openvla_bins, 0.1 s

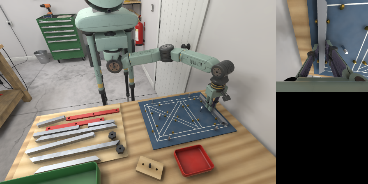R 423 81 756, 16 75 64, -96 26 -6, 20. Base. Camera 1428, -2 -78 -63

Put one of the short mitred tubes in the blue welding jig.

128 128 128 128 128 128 75 128 128 128
